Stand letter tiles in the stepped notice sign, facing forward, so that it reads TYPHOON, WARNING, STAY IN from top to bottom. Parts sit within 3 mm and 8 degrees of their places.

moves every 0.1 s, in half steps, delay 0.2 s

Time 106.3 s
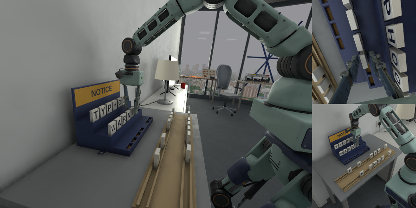C516 R477555406501600498403501523030e547442378

R506444493
R520454480
R543472459
R559488440
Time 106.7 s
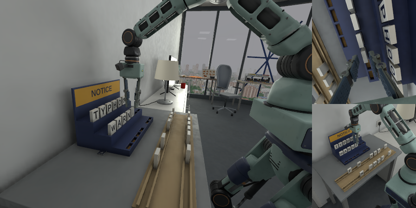C516 R478544405500600498403501523030e552435376

R569498428
R572504425
R575506426
R573508427
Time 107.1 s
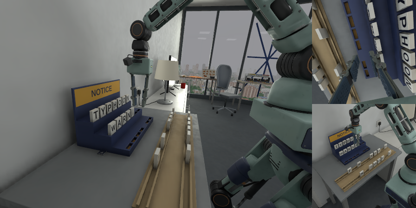C516 R491542391500600498403501523030e562423368

R573510427
R570512426e542474466
R570514426e538478468
R573518427e536480473
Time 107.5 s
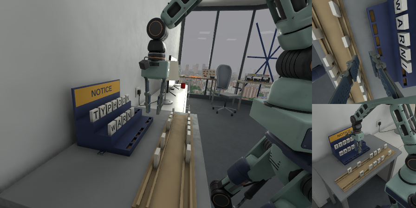C516 R507544375500600499403501523030e573416361

R573520427
R571524428
R566528432
R556532443
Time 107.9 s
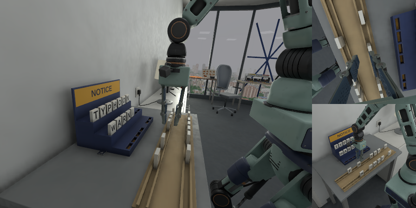C516 R523548359501600499403501523030e581412356

R541534458
R523530477
R509522490
R501512497
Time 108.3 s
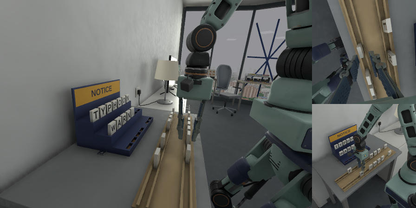C516 R534555348501600499403501523030e581412352

R500504500
hold
hold
R500514500
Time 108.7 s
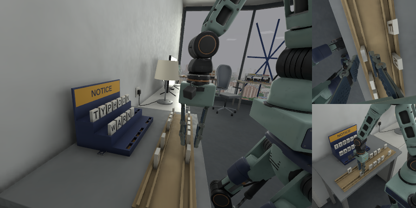C516 R535558347501600499403502523030e579413352

R500528500
R500534500
R500532500
R500524500
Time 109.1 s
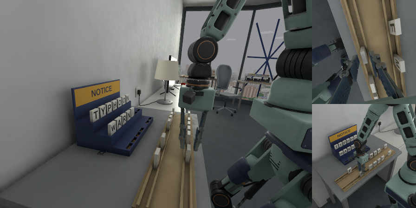C516 R535562347501600499403502523030e575415351

R500516500
hold
R500502500
hold
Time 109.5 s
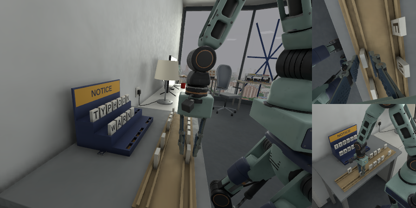C516 R535566347501600499403502523030e572417351

R500500500500500500470
hold
hold
hold
hold
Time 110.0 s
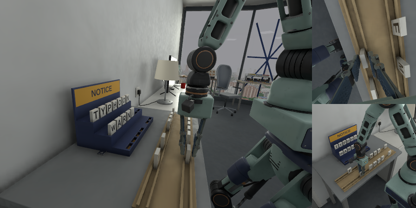C516 R535566347501600499403502523013e572417351

hold
hold
hold
R500478500
R497456503
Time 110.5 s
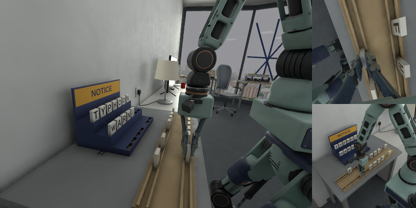C516 R535566347501600499403502523011e572417351

R485446520
R467448540
R452454560499500498500
R446462571e494502522
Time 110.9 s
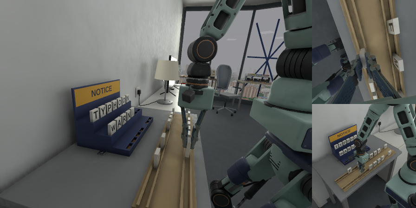C516 R532557350501600499403501523011e579413354

R439466576
R439470576
R438472579
R438474579
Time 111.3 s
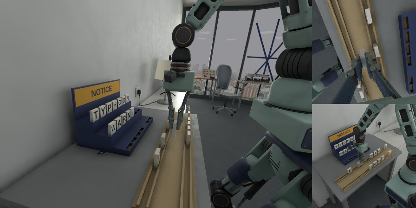C516 R520548366502600498403502523011e576414360

R438478579
R437480580
R437480580
R438482579
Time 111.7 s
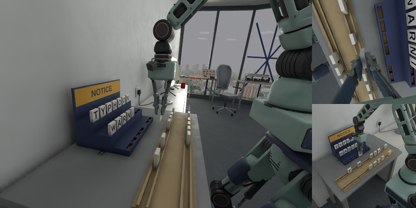C516 R506543383502600498403502523011e569418367

R437482580
R437484580
R438490579
R441494574
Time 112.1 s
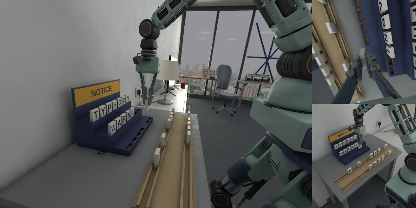C516 R492539401502600497403502523011e560426375

R452500560e465544524
R465506544
R481510521
R492510508
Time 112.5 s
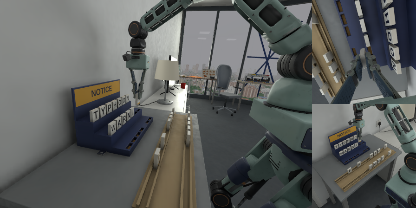C516 R481538415502600497403502523011e552436382

R498506501
R500502500
hold
hold
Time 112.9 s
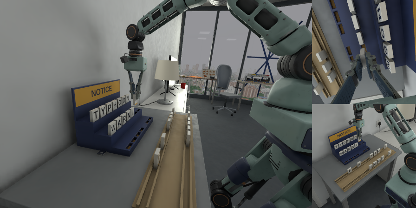C516 R479540417501600498403502523011e551438382

R500518500
R498540501
R498552501
R500550500
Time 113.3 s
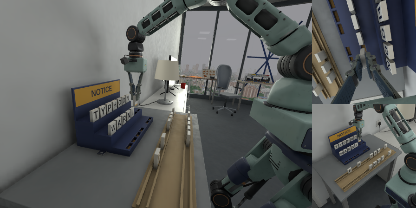C516 R479544417501600498403502523011e550439383

R502540499
R502532499
R500520500
R500514500
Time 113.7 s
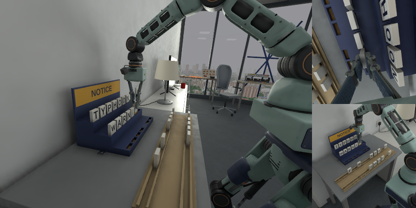C516 R479553417501600498403502523011e548443384

R500508500
hold
hold
R500504500502500499519
hold
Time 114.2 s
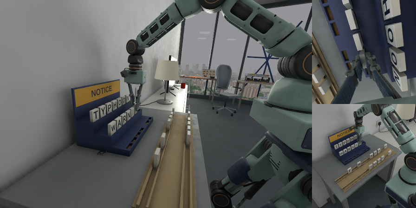C516 R479555417501600498403501523011e547443384

R500502500500500500500
hold
hold
hold
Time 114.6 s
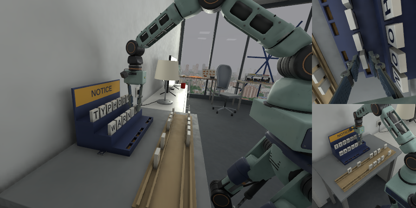C516 R479555417501600498403502523030e547444384

R500488500
R500468500
R507448497
R519434489
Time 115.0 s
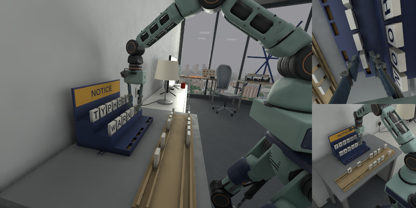C516 R479553417501600498403501523030e548442384

R541438480
R567454469
R583476460
R588494457
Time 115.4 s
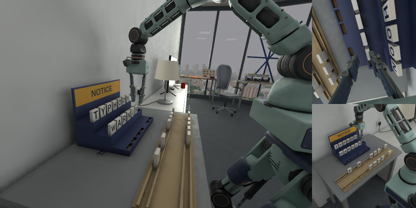C516 R486541414501600498403501523030e558430380

R591508454e554450470
R590514456e551458471
R587520455
R588524457
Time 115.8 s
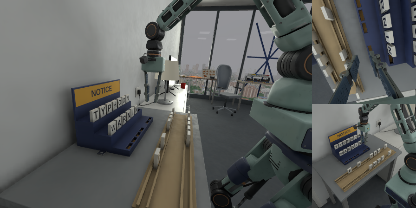C516 R505540405500600499403501523030e570418373

R586528458
R585530459
R583536460
R580538459
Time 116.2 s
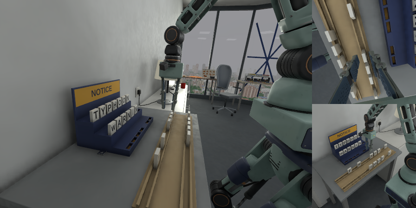C516 R524546395500600499403501523030e580412370

R567538464
R550534474
R529528487
R513520494
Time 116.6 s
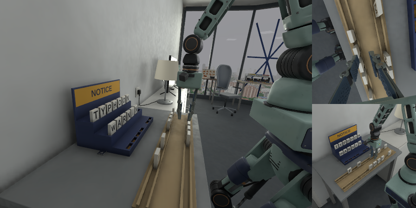C516 R540554387501600499403501523030e584410369

R502512499
R500504500
hold
hold
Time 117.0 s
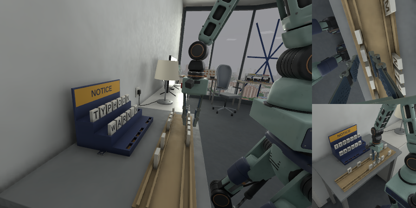C516 R543558386501600499403501523030e582411370

R500514500
R500528500
R500534500
R500532500
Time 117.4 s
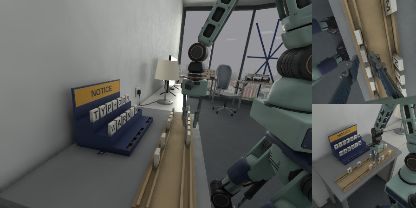C516 R543560386501600498403502523030e579413370

R500524500
R500516500
hold
R500502500
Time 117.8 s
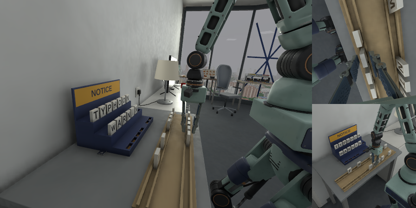C516 R543566386501600498403502523030e574416372

hold
R500500500500500500470
hold
hold
hold
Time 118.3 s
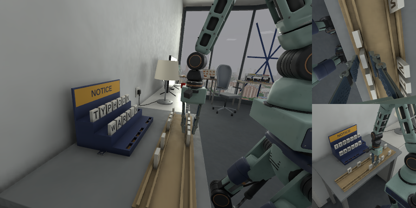C516 R543566386501600498403502523024e574416372

hold
hold
hold
hold
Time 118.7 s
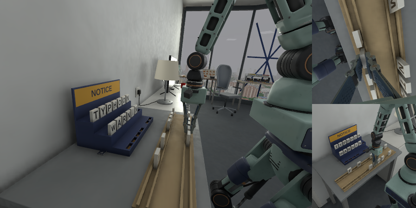C516 R543566386501600498403502523011e574416372

R500474500
R500448500e545472478
R502426499e564466472
R496418502
R475430517
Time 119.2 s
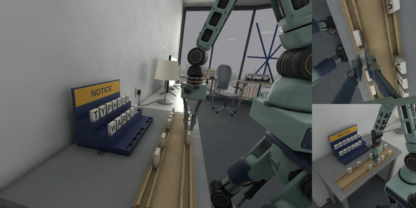C516 R543559386501600498403501523011e583411369

R452454534499500498500
R428468551
R416474558
R410478563
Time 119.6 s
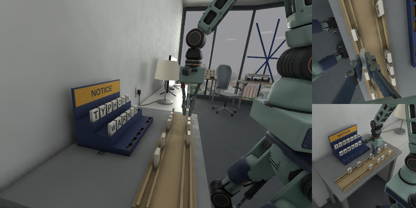C516 R536545391502600498403502523011e586409369

R412482562
R412482562
R412484562
R408488564e441544524
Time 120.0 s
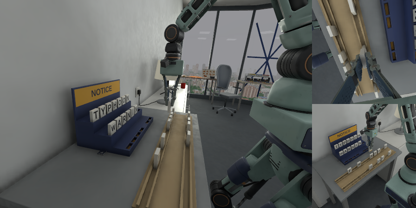C516 R517540404502600498403503523011e574416375

R407490562
R407492562
R412496562
R426502552502500504500
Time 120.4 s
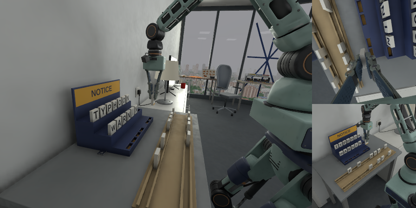C516 R497537418502600497403503523011e560428382

R444508537
R468512521
R488514507
R496508502
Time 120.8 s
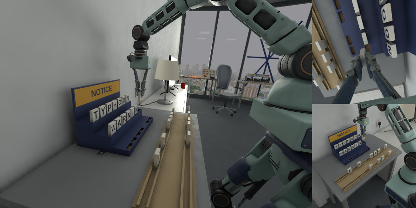C516 R482538428502600498403502523011e552439388

hold
hold
hold
R501520497
